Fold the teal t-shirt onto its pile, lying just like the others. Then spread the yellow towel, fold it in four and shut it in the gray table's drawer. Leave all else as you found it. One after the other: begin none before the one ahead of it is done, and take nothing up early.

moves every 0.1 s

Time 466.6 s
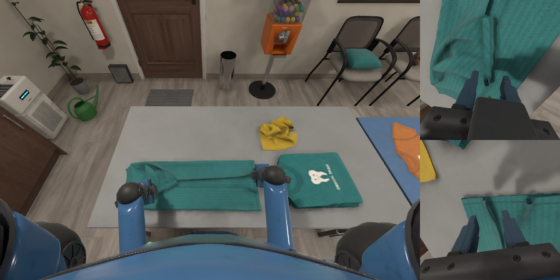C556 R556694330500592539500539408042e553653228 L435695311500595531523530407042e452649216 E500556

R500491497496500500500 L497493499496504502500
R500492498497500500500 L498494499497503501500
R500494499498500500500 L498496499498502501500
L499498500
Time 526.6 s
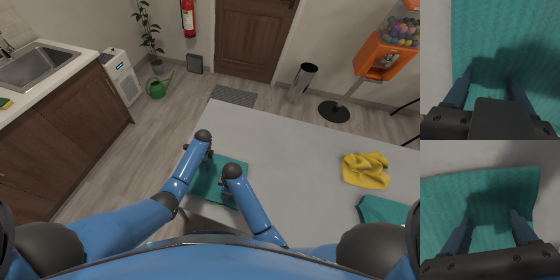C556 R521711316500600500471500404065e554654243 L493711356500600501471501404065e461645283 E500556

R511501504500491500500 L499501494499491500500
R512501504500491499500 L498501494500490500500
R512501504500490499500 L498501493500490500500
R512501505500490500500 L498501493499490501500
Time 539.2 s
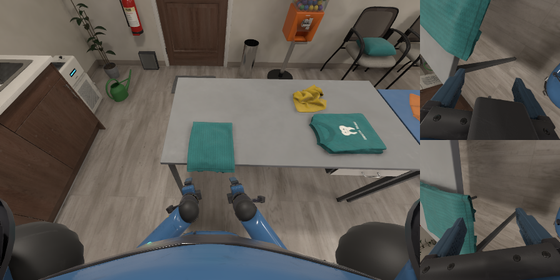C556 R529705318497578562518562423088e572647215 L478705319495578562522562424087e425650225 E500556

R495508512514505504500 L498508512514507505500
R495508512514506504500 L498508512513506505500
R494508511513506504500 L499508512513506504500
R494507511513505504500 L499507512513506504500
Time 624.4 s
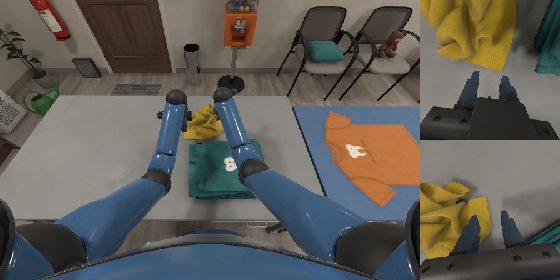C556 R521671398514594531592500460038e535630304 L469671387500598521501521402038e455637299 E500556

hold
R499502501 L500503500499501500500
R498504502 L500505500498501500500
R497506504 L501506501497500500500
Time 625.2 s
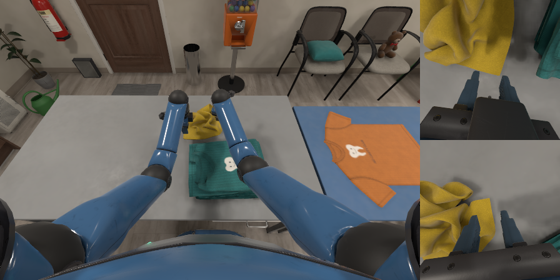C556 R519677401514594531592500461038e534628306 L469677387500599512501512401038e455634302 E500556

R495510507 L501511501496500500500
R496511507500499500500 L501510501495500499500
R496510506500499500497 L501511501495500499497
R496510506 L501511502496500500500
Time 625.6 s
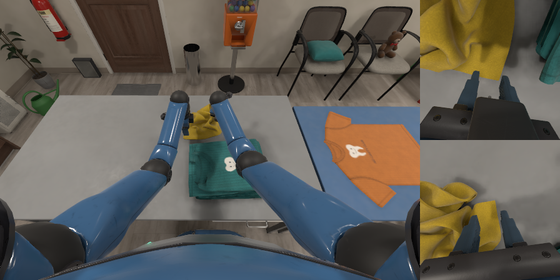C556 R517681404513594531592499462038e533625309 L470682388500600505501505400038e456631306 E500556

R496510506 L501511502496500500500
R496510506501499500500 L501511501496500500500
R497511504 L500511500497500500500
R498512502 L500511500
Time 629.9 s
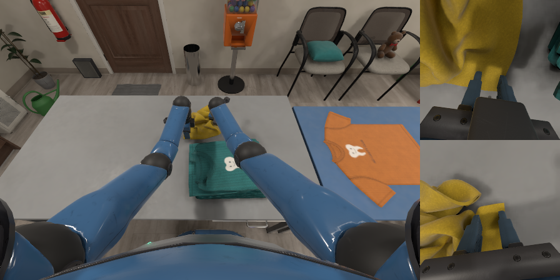C556 R515691408512594532593501463031e531619315 L470693389500600501501501400031e456628311 E500556

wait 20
R501506499499500499495 L500504500499500500495
hold
R501505499
hold
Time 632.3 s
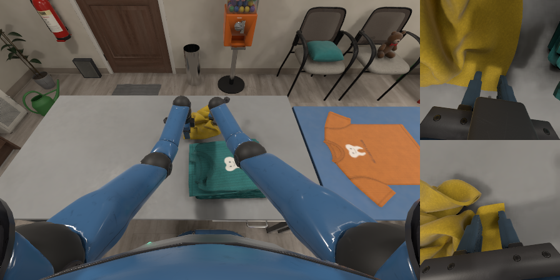C556 R515691408512594532593501463026e531618315 L470693389500600500501500400029e456627311 E500556

hold
hold
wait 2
R502505498499500499497
R502505498499500499490
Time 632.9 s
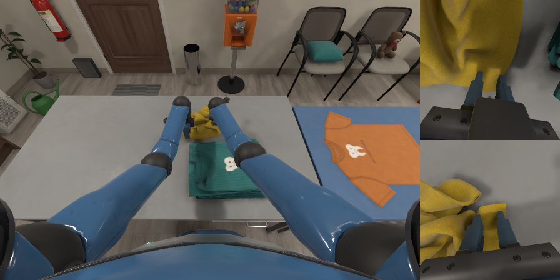C556 R515691408512594532593501463026e531619315 L470693389500600500501500400026e456627311 E500556

R502506499499500499497
hold
R502505498499501499504
hold
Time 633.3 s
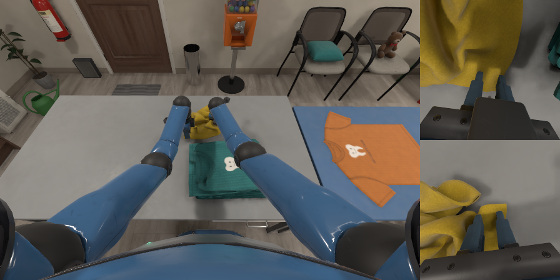C556 R516691408513594532593501462025e531619315 L470693389500600500501500400026e456627311 E500556

hold
hold
R501505499499500500495 L500504500500500500495
hold
hold
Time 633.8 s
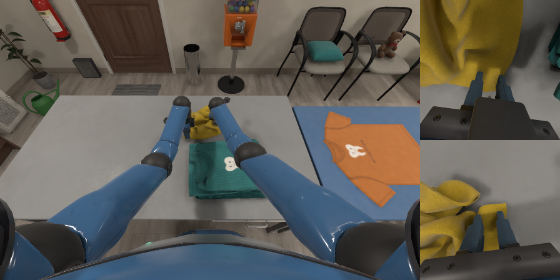C556 R516691408512594532593501462025e532619315 L470693389500600501501501400026e456627311 E500556

hold
L500504499
L500504499499500500497
hold
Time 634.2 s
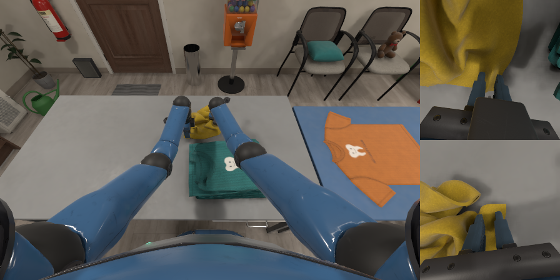C556 R516691408512594532593501462020e532619315 L470693389500600501501501400019e456627311 E500556

hold
R501505499499500499495 L500504499499500500497
hold
L500504499499500500497
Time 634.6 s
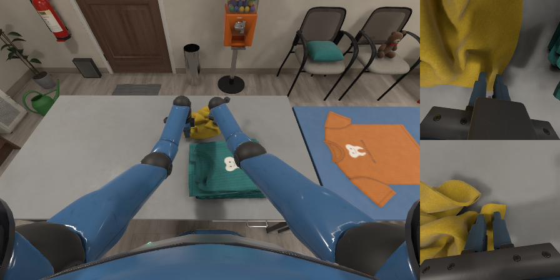C556 R515691408512594532593501462016e532619315 L470693389500600500501500400017e456627311 E500556

R501505499499500499495 L500504499500500500494
hold
R501504498499500499497 L499504500499500500500
hold
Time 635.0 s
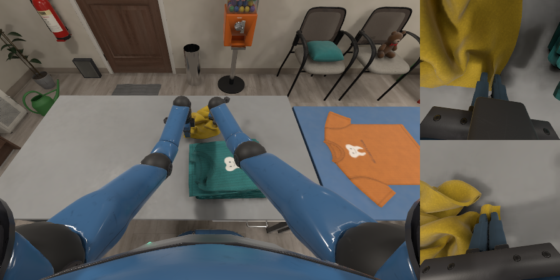C556 R515691408513594532593501462007e531618315 L470693389500600501501500400011e456627311 E500556

R501505499499500500503 L500504499
L500504499
R502504499499500499497 L500504499500500500497
hold
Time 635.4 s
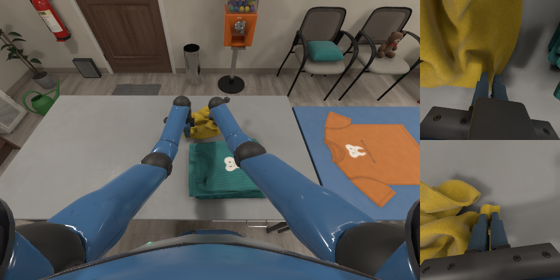C556 R516691408513594532593501462010e531618315 L470693389500600501501501400011e456627310 E500556

R501504499500500500497
hold
R501504499499500499500
R501505499499500499503 L500504499499500500500
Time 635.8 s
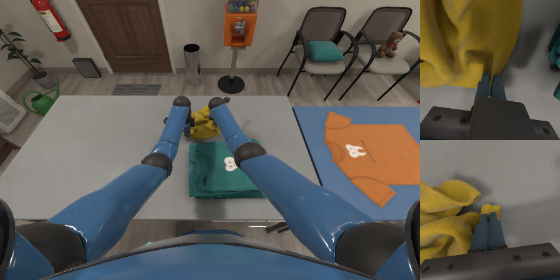C556 R516691408513594532593501462005e531619315 L470693389500600501501501400007e456628310 E500556

R501505499499500500495
R501504499
hold
hold
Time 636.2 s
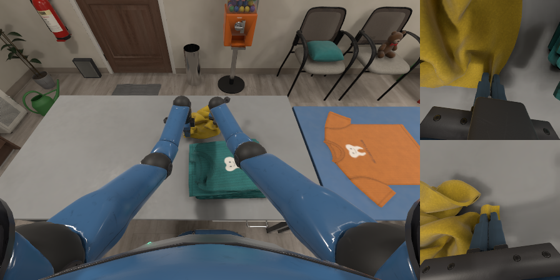C556 R516691408512594532593501462004e532619315 L470693389500600500501500400007e456627310 E500556

hold
hold
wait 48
R502502498500501500500 L500502500500500500500
R502500497500503501500 L500499500
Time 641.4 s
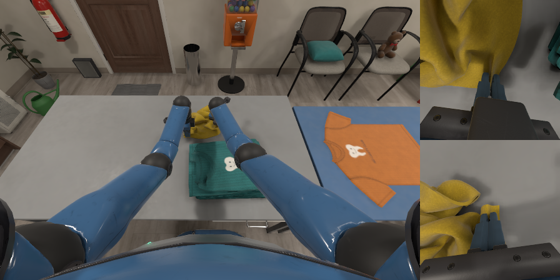C556 R516691407512594532592501461004e532619314 L470692389500600501501501400007e456628310 E500556

R503496497500505502500 L500494500501500500500
R504492497500507503500 L500490500503500500500
R504488496501508504500 L500487501503500500495
R504486496502508505500 L500486501503500500500
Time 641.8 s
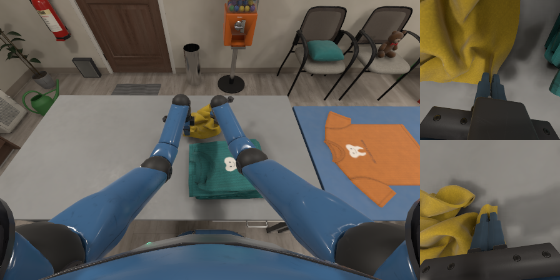C556 R517687406510594532588507452004e533623311 L470688389500600504501504400006e456630308 E500556

R504486496501509505500 L500485501503500500500
R504487497501509505500 L500485501503500500500
R504487497501509505500 L500485501504500500500
R504488496501508505500 L500486501504500501500
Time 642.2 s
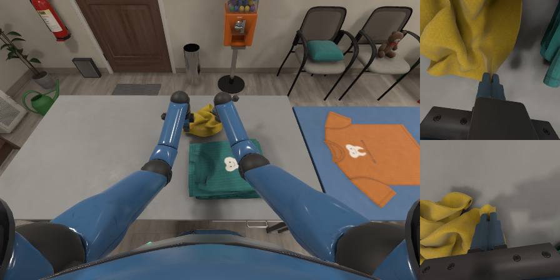C556 R519681404508594533580514441004e536627308 L470681389500600510501510400004e456632305 E500556

R503488496501507504500 L500487501503500501500
R503489496501507504500 L500488501502500500500
R502491498501506503500 L500491500502500500500
R501494499501504502500 L500494501502500500500
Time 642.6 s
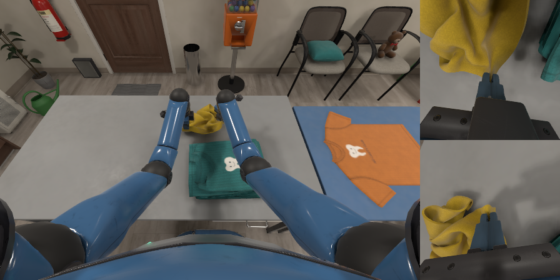C556 R520676403506594534573519434004e537629306 L470677390500599513501513401004e456632305 E500556

L500497501
R501500500500501500500
hold
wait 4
L501500499
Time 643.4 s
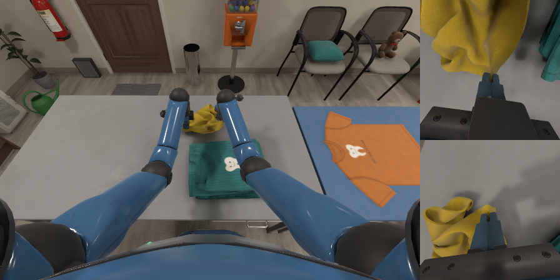C556 R520676403506594534572519433004e537629306 L470676390500599513501513401004e456632305 E500556

hold
L500499499
hold
hold
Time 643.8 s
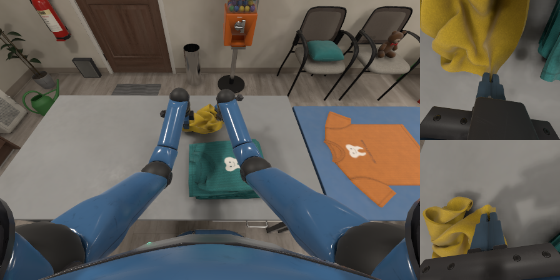C556 R520676403506594534572519433004e537629306 L470676390500599513501513401004e456633304 E500556

L500500500
R500498499500502501500 L499499500501501500500
R500495499500504502500 L499496501
R501492498500506503500 L498492501502500500500
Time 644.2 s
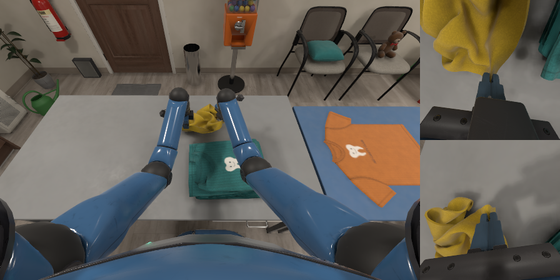C556 R520675402505594533569521431004e537629306 L470675390500599514500514401004e456633304 E500556

R501489497501508504500 L496489502503500500500
R501488496500510504500 L495488502503500500500
R500486496500512505500 L494486502504500500500
R500485496500513506500 L494485503504500500500
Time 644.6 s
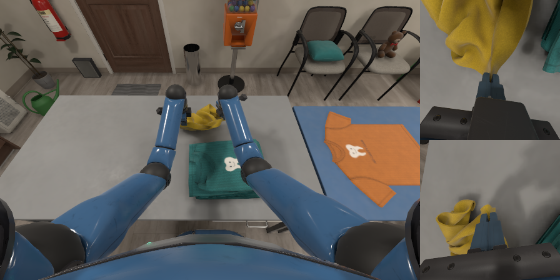C556 R520669401504594533555526421004e537630305 L467669391500598520500520402004e455633304 E500556

R501485496500513506500 L494485503504500500500
R501484497501513506500 L495484503504500500500
R501485496501513505500 L495485502504500500500
R501485496500513505500 L494485503504500500500
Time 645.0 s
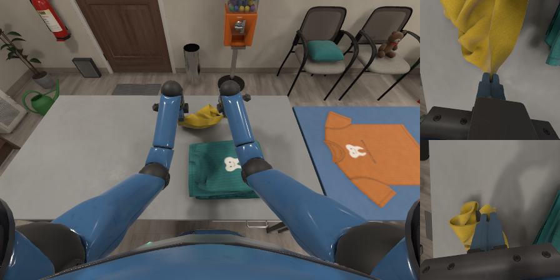C556 R521663399503594534536530412004e538630305 L465663392500597525500525403004e454634303 E500556

R501484496500512506500 L494485503504500500500
R501484496500512506500 L494484503504500500500
R501485496500513506500 L494484503504500501500
R500485497501513505500 L494485503503500501500
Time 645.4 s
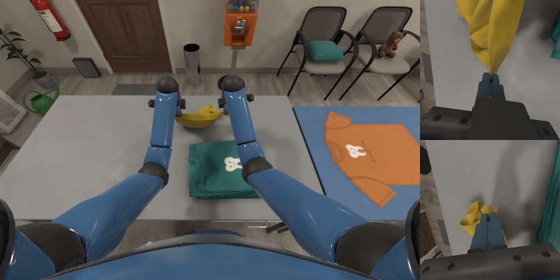C556 R521656398501594534515533407004e538630305 L462656394500595531500531405004e453633304 E500556

R500487497500511505500 L495487502503500500500
R500489497500509504500 L496489501503500500500
R501492497500507503500 L497492501502500500500
R501495498500504502500 L498495501502500500500
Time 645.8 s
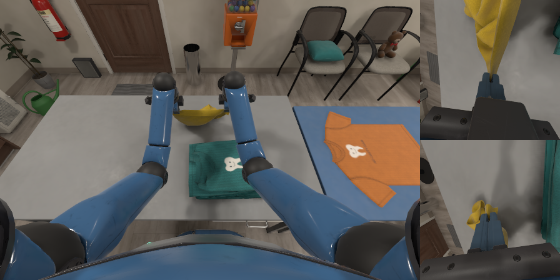C556 R522651397499594534502534406004e539630306 L461651395500594534500534406004e452633304 E500556

hold
hold
L500499500
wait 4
R500498500 L500499500
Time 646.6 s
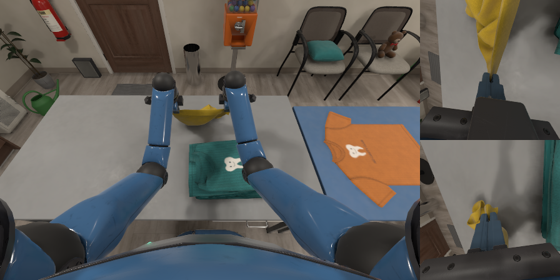C556 R522651396499594534501534406004e539629306 L461651395500594534500534406004e452633304 E500556

R500495500e500496500 L500495500e500495501
R500489500e500490499 L500489500e500489500
R500484499e500484499 L500484499e500483500
R500479499500501500500e500480500 L500479499e500480500
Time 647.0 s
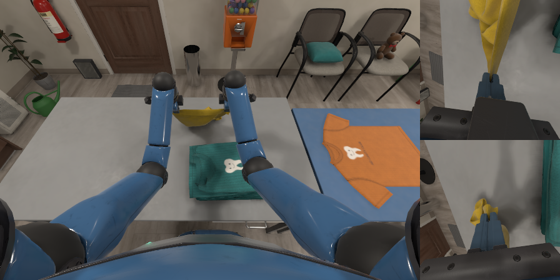C556 R522651396499594534501534406004e539631306 L461651395500594534500534406004e452634304 E500556

R500475499e499478501 L500475499e500478502
R500474500e499478501 L500474500e500478502
R500478500e500480500 L500478500e500479501
R500480500e500480500 L500480500e500480500
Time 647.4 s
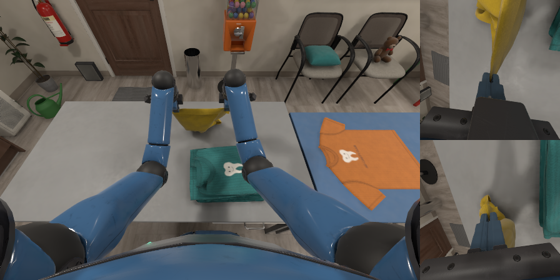C556 R522650396500594534501534406004e538630306 L461650395500594534500534406004e452634305 E500556

R500480500e500480500 L500480499e500480500
R500479500e500480500 L500479499e500480500
R500479499e500480500 L500479499e500480501
R500480499e500481499 L500480500e500480500
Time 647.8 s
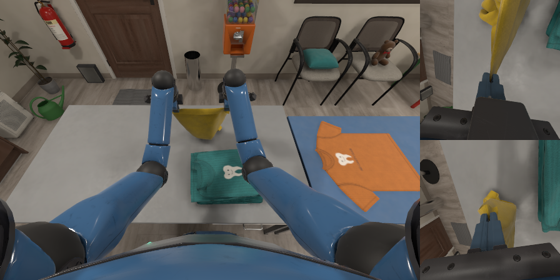C556 R522649396500594534501534406004e538630307 L461649395500594534500534406004e452634305 E500556

R500480500e500481499 L500480500e500480500
R500480500e500480500 L500480500e500480500
R500480500e500480500 L500480500e500480500
R500480500e500481499 L500481500e500480500
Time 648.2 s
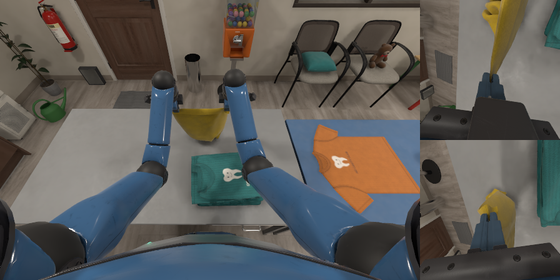C556 R522650397500594534501534406004e538630306 L461650395500594534500534406004e452634305 E500556

R500480500e500481499 L500480499e500480500
R500479499e500480500 L500479499e500480500
R500480499e500481499 L500480500e500480500
R500481500e500481499 L500481500e500480500
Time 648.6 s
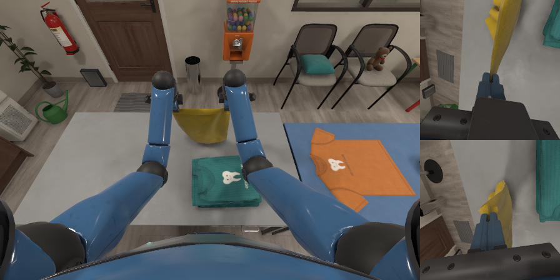C556 R521650397500594534501534406004e538630306 L461650395500594534500534406004e452634305 E500556

R500483500e500481499 L500483499e500481499
R500487500e501484498 L500488499e500484498
R500494499 L500494500
hold
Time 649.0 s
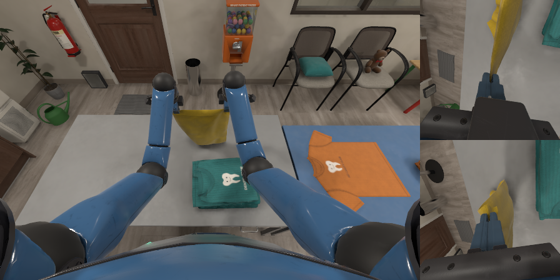C556 R521651397500594534501534406004e539629306 L461651395500594534500534406004e452633304 E500556

L500499500
hold
hold
hold
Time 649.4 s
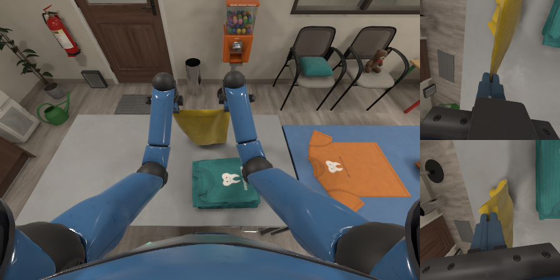C556 R521651396500594534501534406004e539629306 L461651395500594534500534406004e452633304 E500556

hold
hold
hold
hold
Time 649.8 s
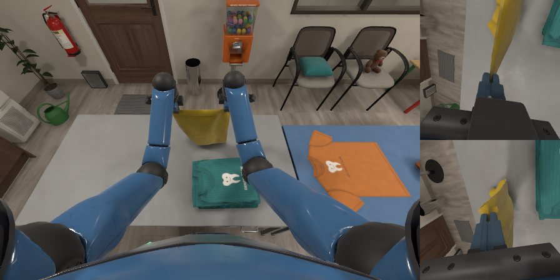C556 R521651396500594534501534406004e538629306 L461651395500594534500534406004e452633304 E500556

hold
hold
hold
hold
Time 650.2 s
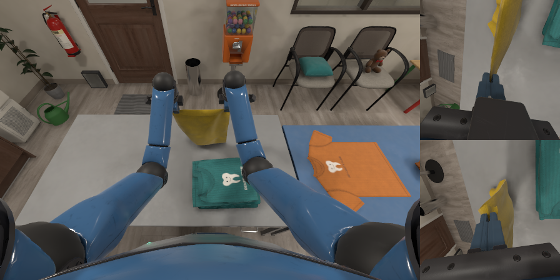C556 R521651396500594534501534406004e538629306 L461651395500594534500534406004e452633304 E500556

hold
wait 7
R500494501502500500500 L499495501502500500500
R500489502504500500500 L499489502504500500500
R500484503507500500500 L499483503506500500500
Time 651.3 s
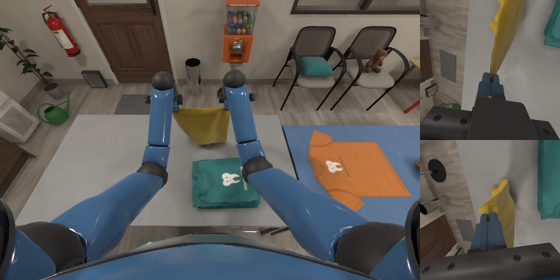C556 R521649397500593537501537407004e538629306 L460649395500593537500537407004e452633304 E500556

R500479503509500500500 L499479504508500500500
R499475504510500500500 L498475505510499500500
R499473505511500500500 L498473505511499500500
R500472505511500500500 L498473505512500500500
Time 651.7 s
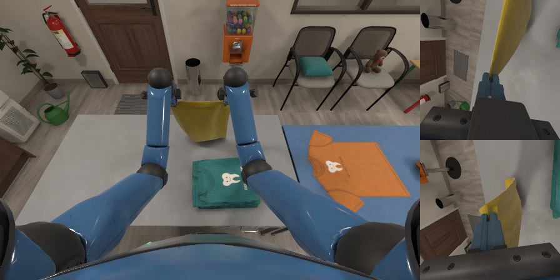C556 R521639399500587550501550413004e538631304 L460638397500587549501549413004e452634304 E500556

R500472505511500501500 L498472506511500500500
R500472505511501501500 L498472506510500500500
R500472504510501500500 L498472505510500501500
R500472504509500500500 L498472504509500501500
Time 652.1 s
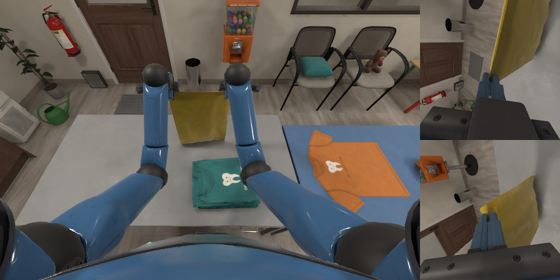C556 R521626401500578563500563422004e537631304 L459626400500578563501563422004e452633304 E500556

R500472503508500500500 L499472503508500500500
R501472503507500500500 L499472503508500500500
R500472503507500500500 L499473503508500500500
R500475502507500500500 L499474502507499500500
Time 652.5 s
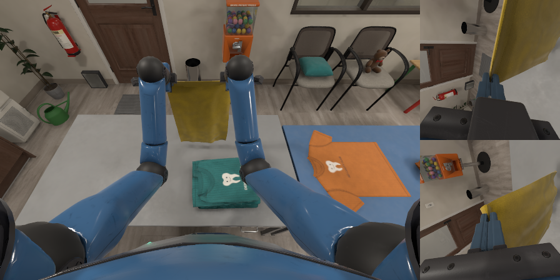C556 R521614403499570571501571430004e536629306 L459614401500570571501571430004e452632306 E500556

R500478502507500500500 L499477502506499501500
R501482502505500500500 L499483502505500501500
R501487501503500500500 L499488501504500500500
R501493500502501500500 L499493500
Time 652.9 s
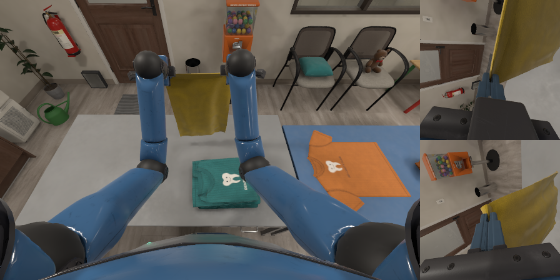C556 R521606404499565576501576435004e536627307 L459606402500565576501576435004e453630307 E500556

hold
hold
hold
hold
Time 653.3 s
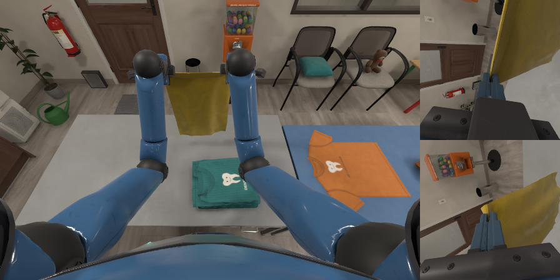C556 R521605404499564577500577436003e536627307 L459606402500564577501577436004e453630308 E500556

hold
hold
hold
hold
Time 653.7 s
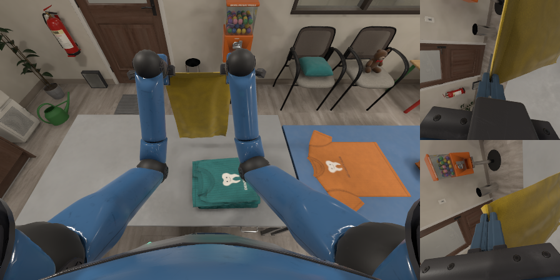C556 R521605404499564577500577436003e536627307 L459605402500564577501577436004e453630308 E500556

hold
hold
hold
hold
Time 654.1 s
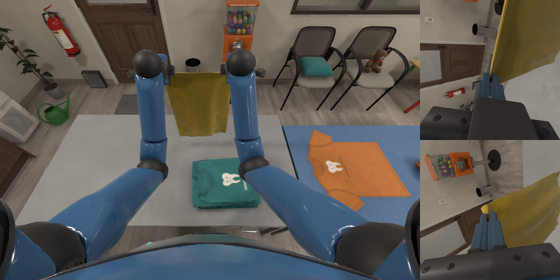C556 R521605404499564577500577436003e536627307 L459606402500564577501577436004e453630308 E500556

hold
hold
hold
hold
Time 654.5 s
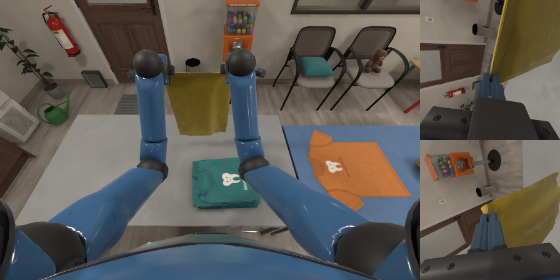C556 R521605404499564577500577436003e536627307 L459606402500564577501577436004e453630308 E500556

hold
hold
hold
hold
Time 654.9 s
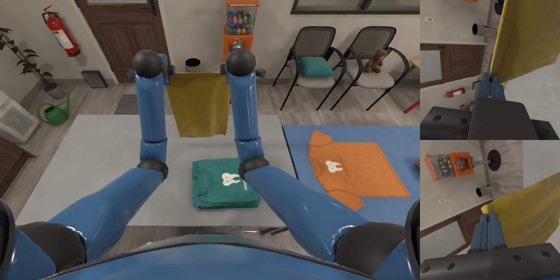C556 R521605404499564577500577436003e536627307 L459605402500564577501577436004e453630308 E500556

hold
hold
hold
B501505507
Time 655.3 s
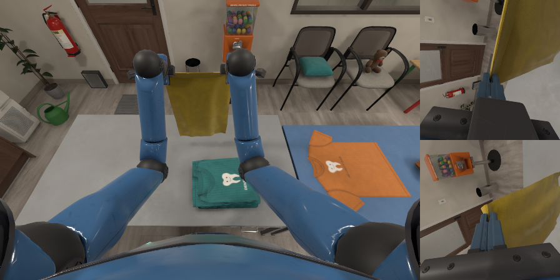C556 R521605404499564577500577436003e536627307 L459605402500564577501577436004e453630308 E500556

B503514519
L497500500 B504525532
B506534544
B507543554
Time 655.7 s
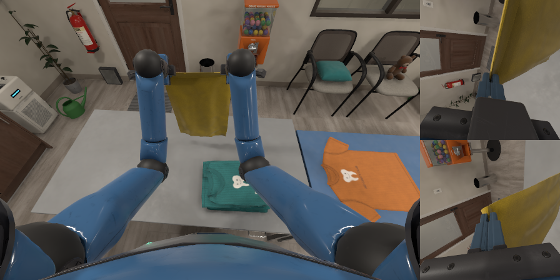C556 R520606404499564577499577436003e533628308 L458605402499564577500577436004e450630308 E500556

B508549562
B507553568
B507555572
B507556572
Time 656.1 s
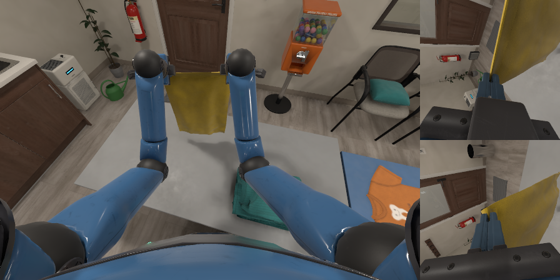C557 R521606403500564576500576436004e536627306 L459606402500565576501576435004e453630306 E500556

B508555571
B507552567
B507546561
B506540552
